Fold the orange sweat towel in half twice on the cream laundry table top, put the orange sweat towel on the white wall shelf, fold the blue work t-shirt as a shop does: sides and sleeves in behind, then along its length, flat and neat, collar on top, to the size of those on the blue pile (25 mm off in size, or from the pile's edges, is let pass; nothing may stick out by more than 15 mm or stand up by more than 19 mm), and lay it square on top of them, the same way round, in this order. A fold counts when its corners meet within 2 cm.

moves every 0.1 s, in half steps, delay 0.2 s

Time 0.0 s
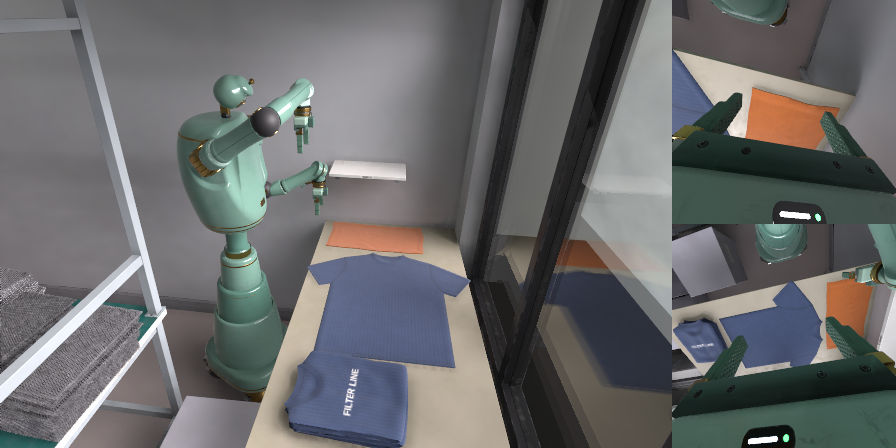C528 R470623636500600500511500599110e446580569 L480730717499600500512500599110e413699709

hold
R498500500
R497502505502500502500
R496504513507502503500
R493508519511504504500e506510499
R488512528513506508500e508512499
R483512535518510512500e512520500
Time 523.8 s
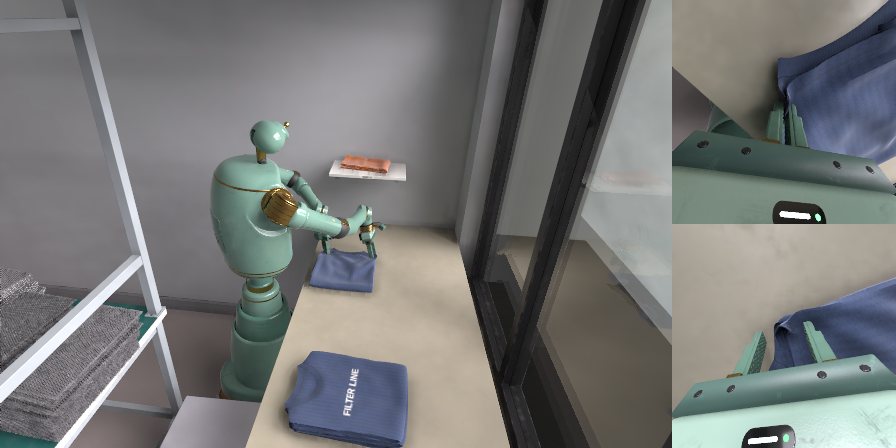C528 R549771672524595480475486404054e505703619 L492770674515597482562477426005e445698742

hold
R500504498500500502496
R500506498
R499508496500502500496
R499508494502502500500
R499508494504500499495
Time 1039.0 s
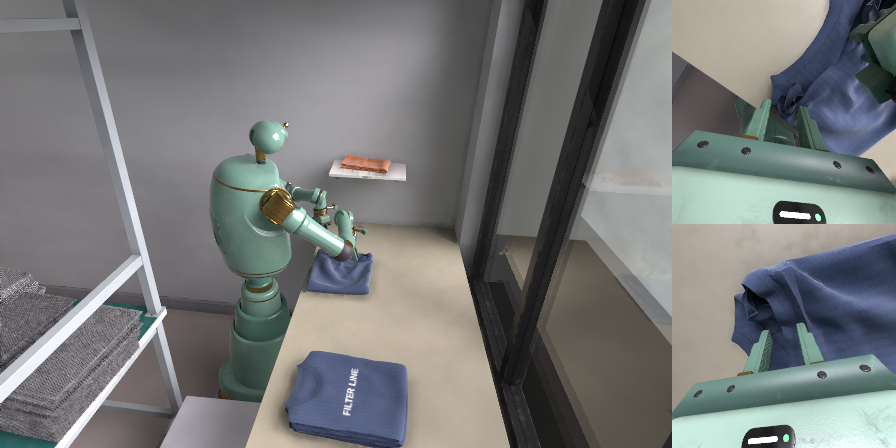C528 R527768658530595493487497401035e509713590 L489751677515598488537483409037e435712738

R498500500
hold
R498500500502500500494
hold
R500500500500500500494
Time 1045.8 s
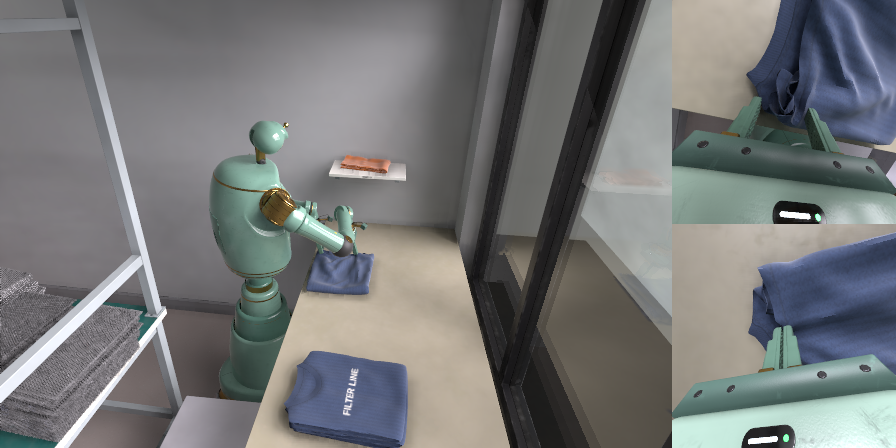C528 R527765665530595493487497401002e509712596 L485765670527593477498477403062e420723734

L500504500502500500500
L500502500
hold
hold
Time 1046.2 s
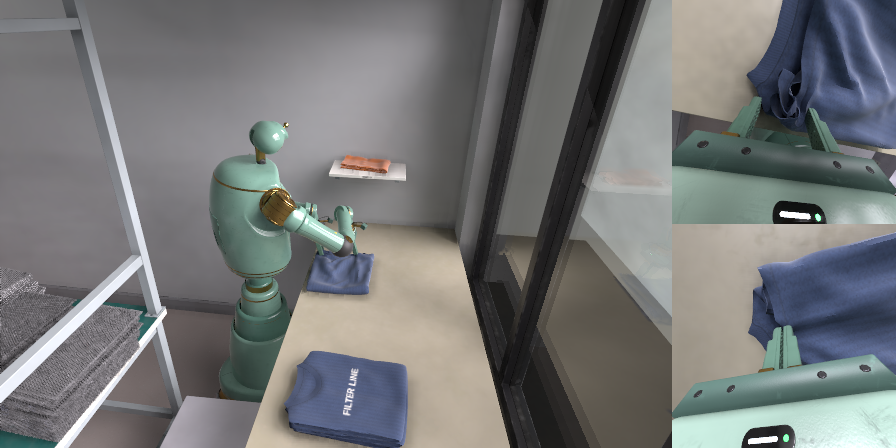C528 R527765665530595493487497401002e509712596 L485766670527594478498478402062e420723733

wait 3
L500498500500500500491
L498498500500500500482
L498498502
hold
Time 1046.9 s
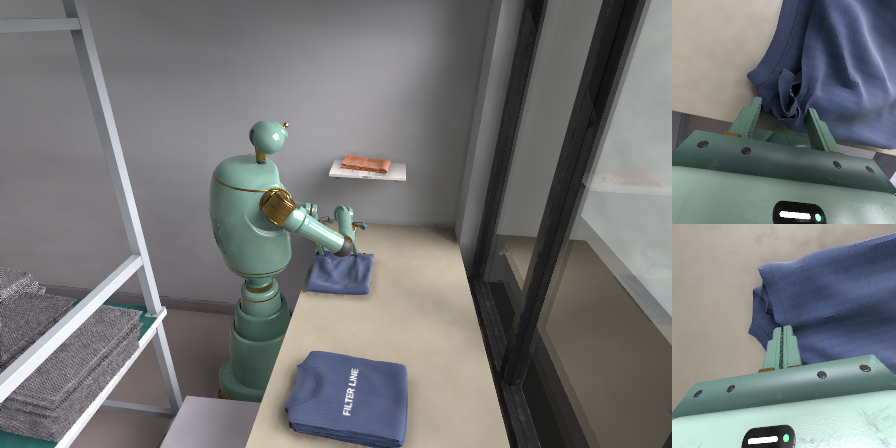C528 R527765665530595493487497401002e509712596 L486766670527594478498478402044e420723733

hold
L500500500
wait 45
L500498500500500500490
hold
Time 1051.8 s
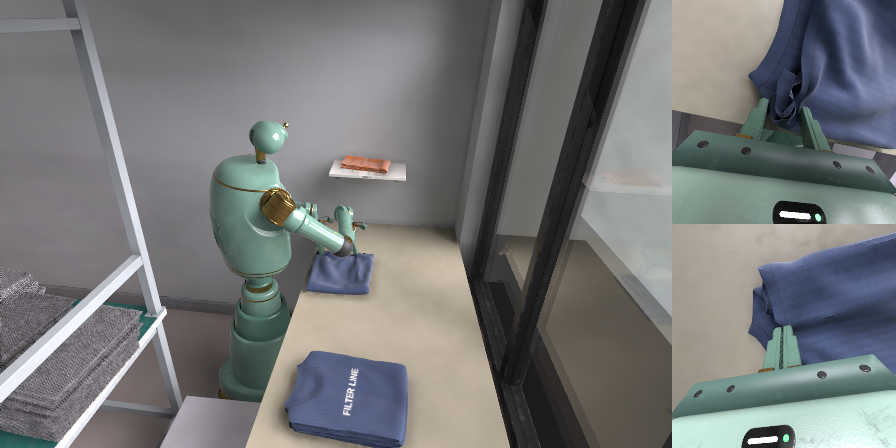C528 R527765665530595493487497401002e509712596 L485766670527594478498478402044e420723734

hold
L498500500
L498500500500500500490
L498500502500500500490
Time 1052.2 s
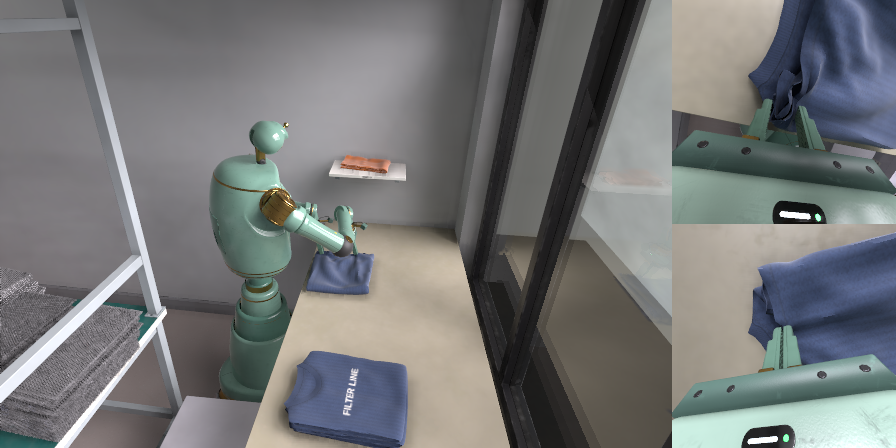C528 R527765665530595493487497401002e509712596 L485766670527594478498478402024e420723734

hold
hold
L500498500500500500491
hold
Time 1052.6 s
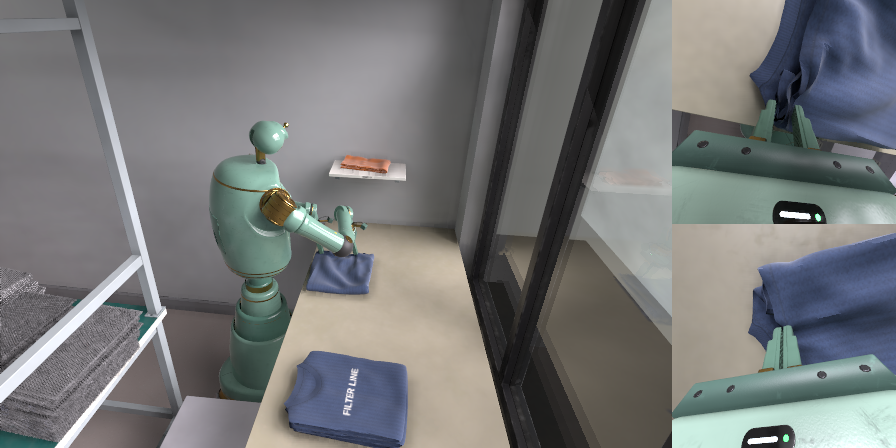C528 R527765665530595493487497401002e509712596 L485766670527594478498478403024e420723734

hold
L498500500
L498500500500500500493
hold
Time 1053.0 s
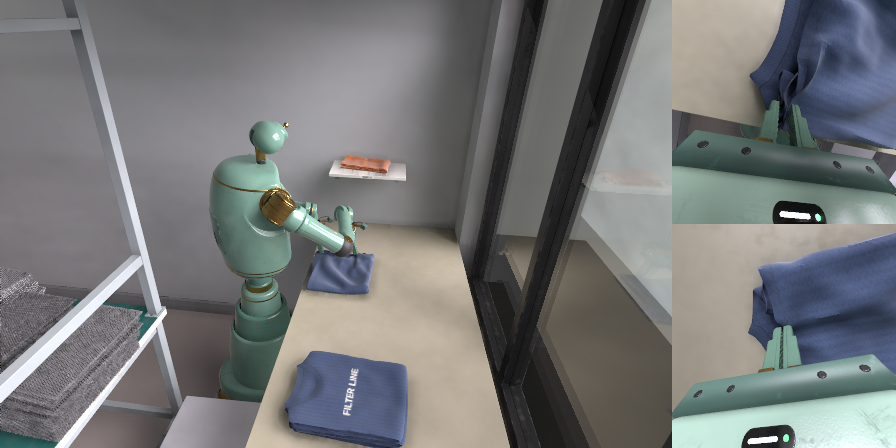C528 R527765665530595493487497401002e509712596 L485766671527594478498478403015e420723734

L500500502
hold
hold
hold
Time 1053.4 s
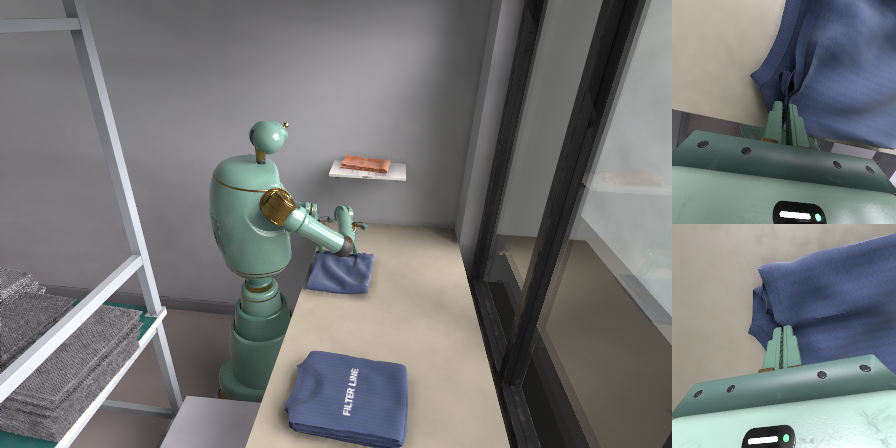C528 R527765665530595493487497401002e509712596 L485766671527594478498478403008e420723734

L498498500
hold
hold
hold
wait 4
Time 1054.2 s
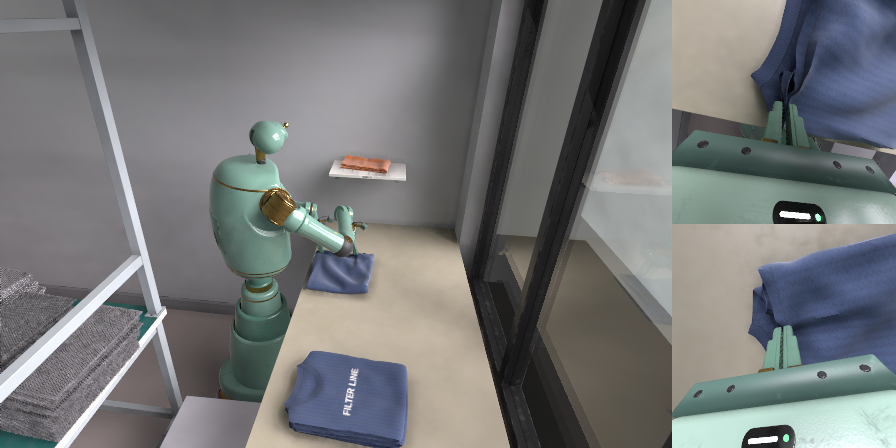C528 R527765665530595493487497401002e509712596 L485766671527594478498478403008e419723734

L500500500
hold
hold
hold
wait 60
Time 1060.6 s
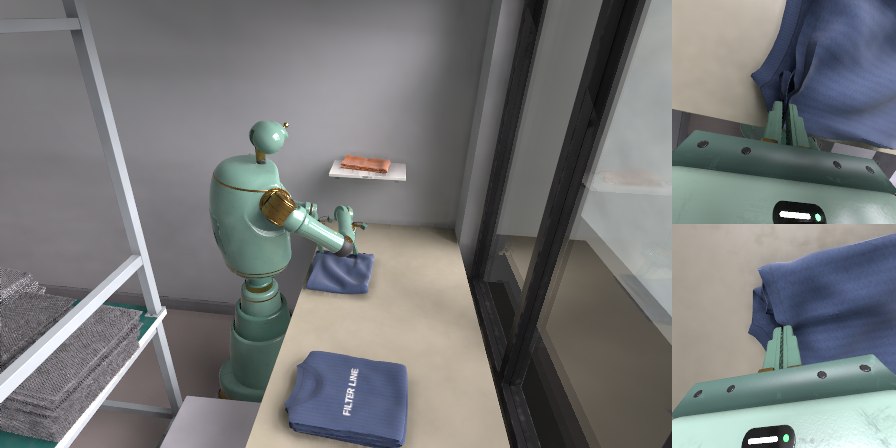C528 R527765665530595493487497401002e509712596 L485766671527594478498478403008e420723734

hold
hold
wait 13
L498500500498500500500
L498500498496502501500
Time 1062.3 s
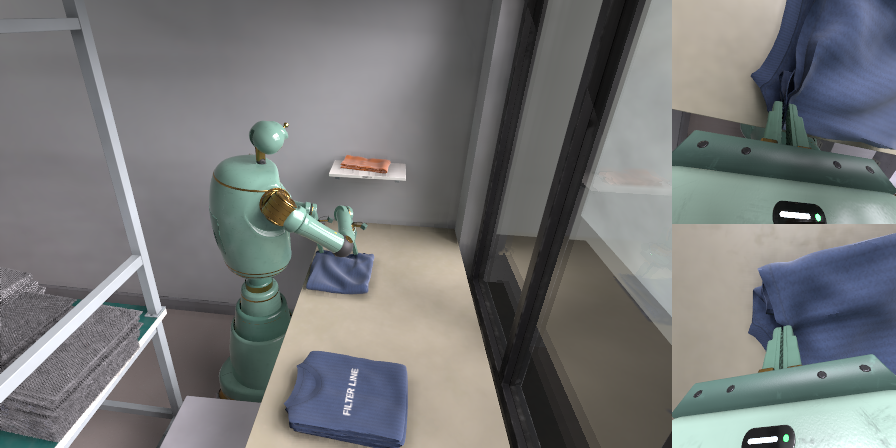C528 R527765665530595493487497401002e509712596 L485766671527594478498478403008e420723734

L498500498492504499500
L498500498488504500500
L497500496486506502500
L497500496484508502500
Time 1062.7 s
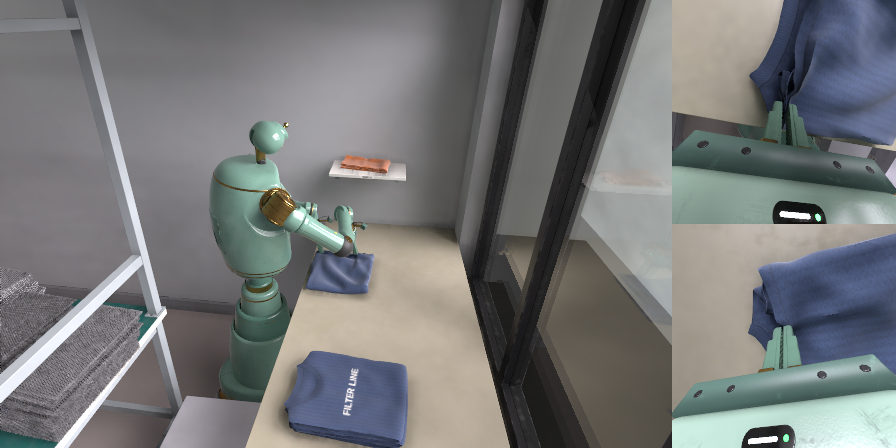C528 R527765665530595493487497401002e509712596 L485766671527592472496472404008e418722736

L497500496484506500500
L497498494484506500500
L497498494482508501500
L497498496482508501500
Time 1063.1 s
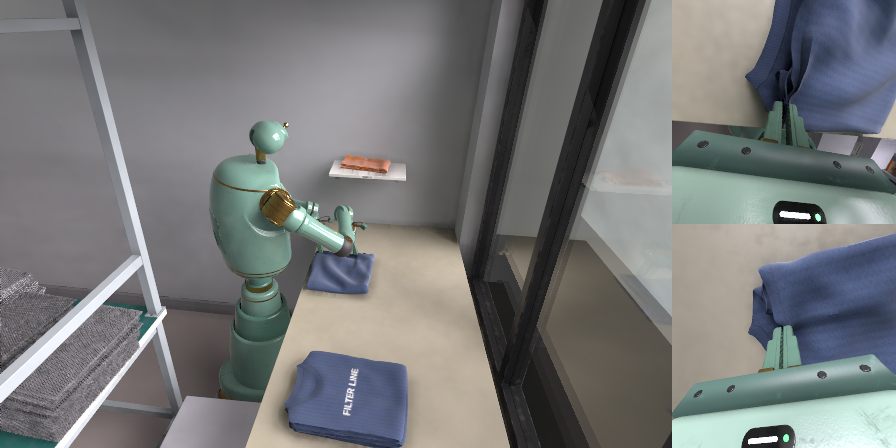C528 R527765665530595493487497401002e509712596 L484766670524589460492461408008e415721738

L498500498484506500500
L497498496484506500500
L497498496484506500500
L497498496484506500495
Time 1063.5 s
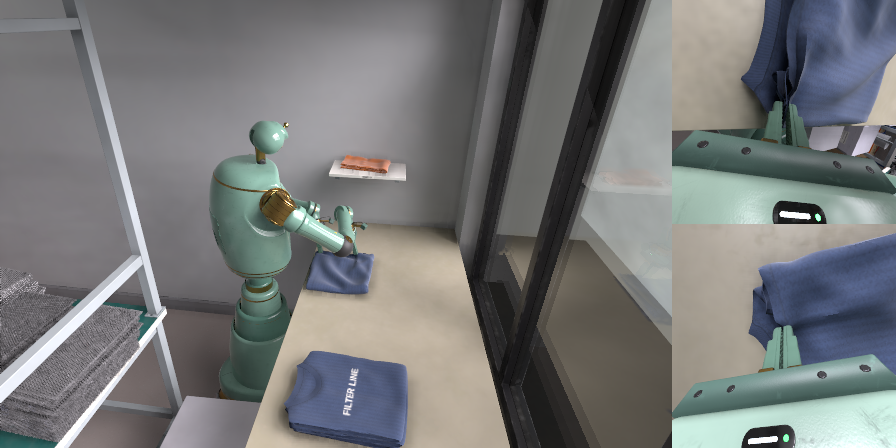C528 R527765665530595493487497401002e509712596 L484766669521583448487450415008e413720740

L497500496484506502500
L497500496486506502500
L500498498490504499500
L500498498494502499500
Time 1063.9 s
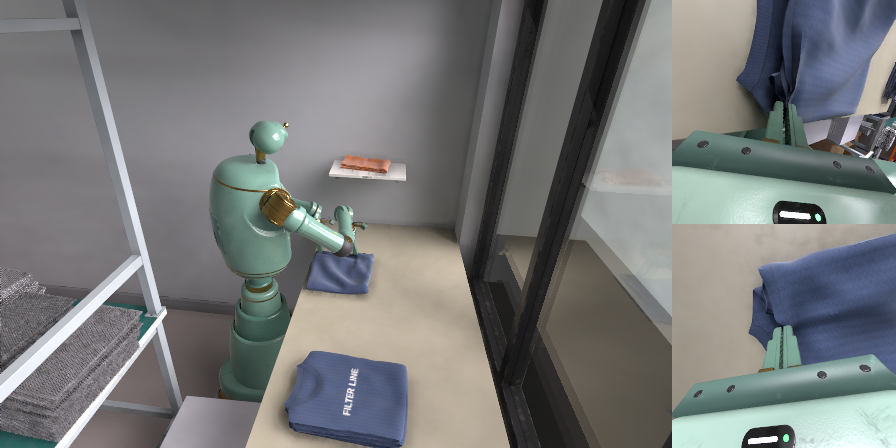C528 R527765665530595493487497401002e509712596 L484766668518576437484440422006e412720740

L498498498496502501500
hold
L500500500
hold
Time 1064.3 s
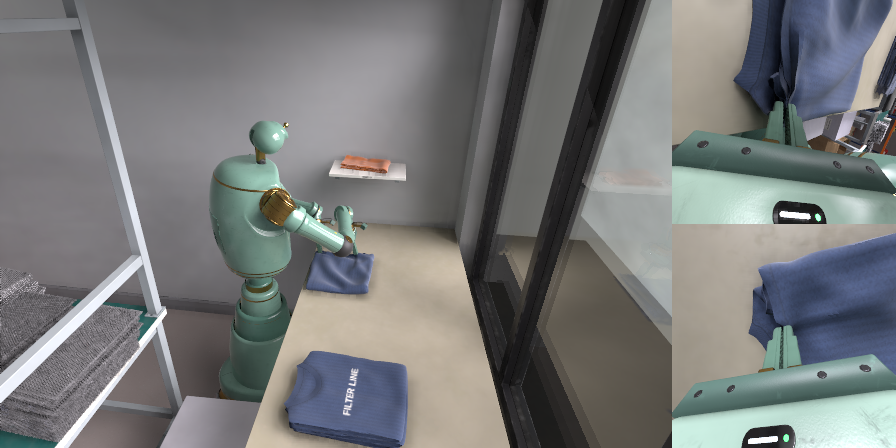C528 R527765665530595493487497401002e509712596 L484766668517575436483438424006e412720740

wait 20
R500502498 L500498500
R500504498 L502496500
R500506498 L504496499
R500506500 L504496499
R500504500
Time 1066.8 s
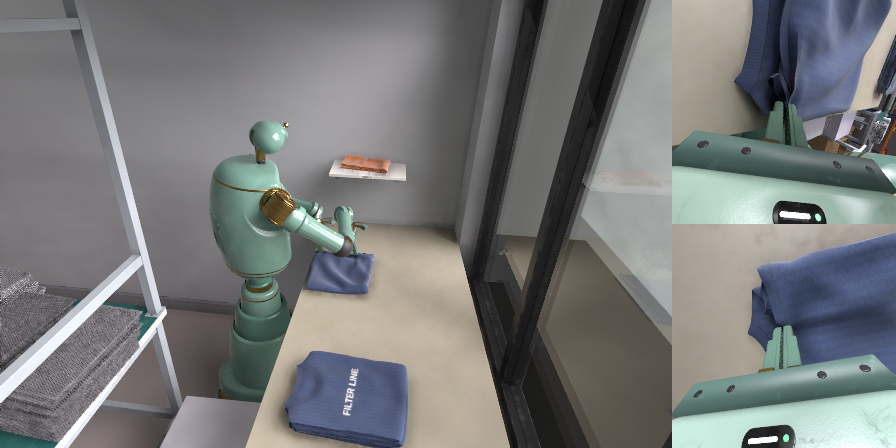C528 R527765665530595493487497401002e509712596 L484766668517575436483438424006e412719740

hold
hold
hold
R500500500500500500510 L498498498500500500509
R500500500500500500507 L498498498500500500510
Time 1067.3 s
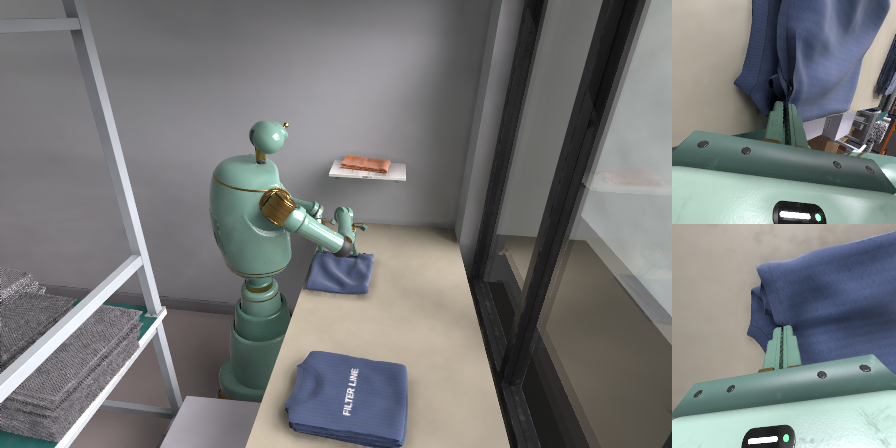C528 R527766665530595493487497401002e508712596 L484765668517575436483438424006e413719740

R500498502 L500498498500500500503
R500498502500500500504 L500498498500500500497
R500498502 L500496498500500500505
hold
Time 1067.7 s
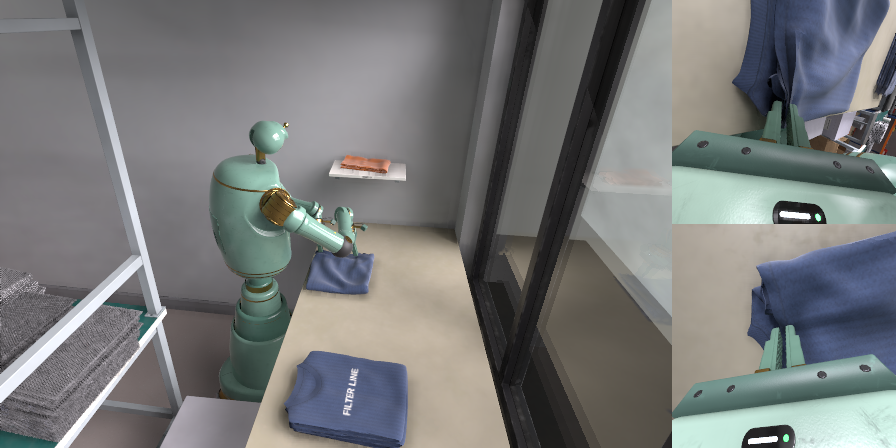C528 R527766665530595493487497401007e508712597 L484765668517575436483438424012e413719740

hold
R498500500
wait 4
R500498502 L498500502
L499500504
R500496502 L499498508
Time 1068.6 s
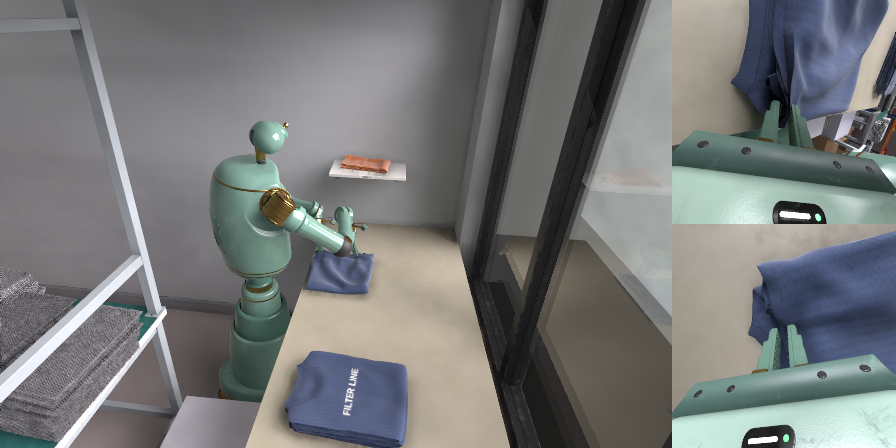C528 R527766665530595493487497401012e508712597 L484765668517575436483438424015e413719740

R500494502 L500498512502500500500
R501492504 L500498514
R501492504 L500498516502500500500
R501492506 L500498516502498500500
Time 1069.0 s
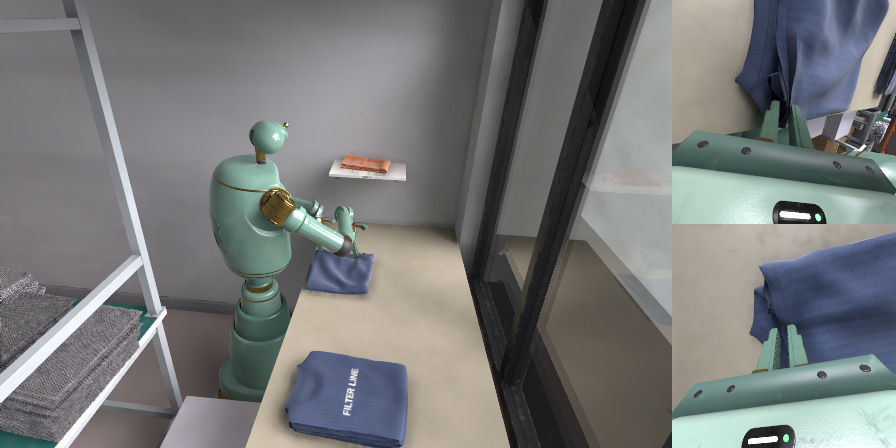C528 R528765666529595493487497401012e508712598 L484765670517575436483438423015e412718742

R501492506 L500496516502498500500
R501490504 L500496514
R503490504 L500496514
R503490506 L500496516
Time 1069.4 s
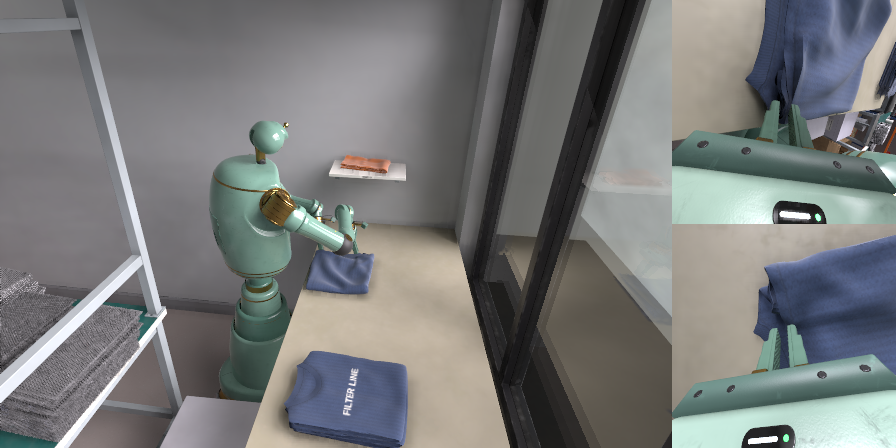C528 R528764667530595493487497401012e509711599 L484764674518576437484439422015e411717743

R503488506 L500494516
R503488504 L500494512
R501490504 L499494510
R501492504 L499496508
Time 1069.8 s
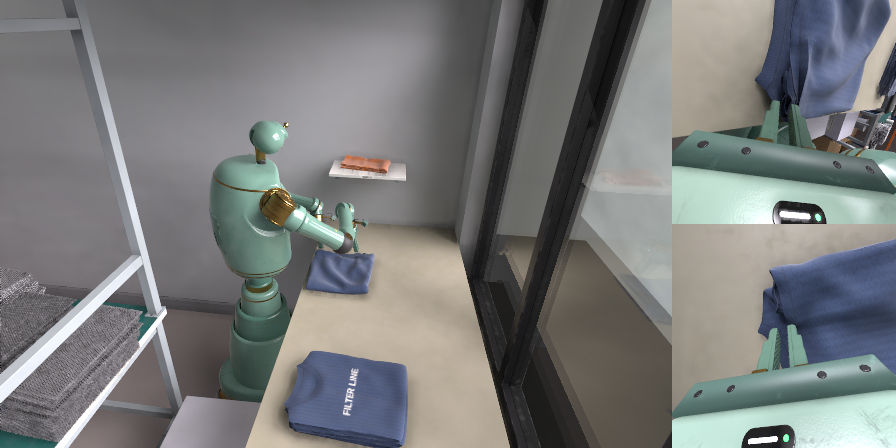C528 R529761668530595493487497401012e509710600 L485763677518576437484439422015e411715745

R500494502 L501498506
L501498504
R500498500
hold
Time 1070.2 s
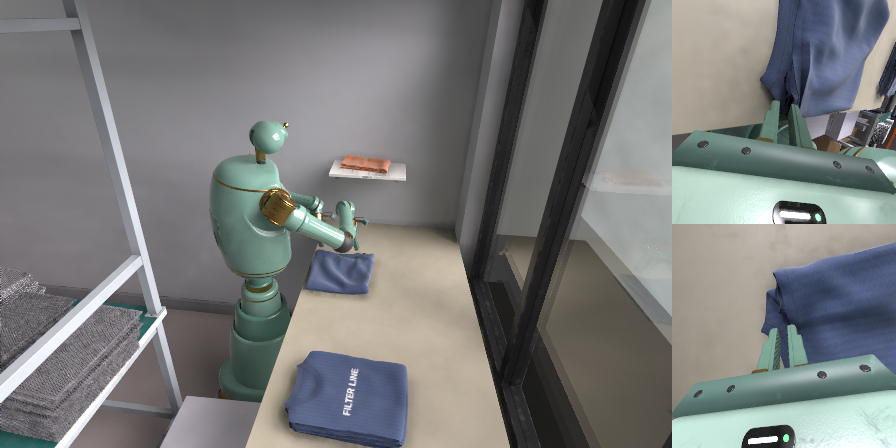C528 R529760669529595493487497401012e509709600 L485763679518576437484439422015e410715746

hold
R502498500500500502504 L500498498503498504500
R504496499500502502508 L500494500505494505504
R506492499501502504500 L500490500507490507500
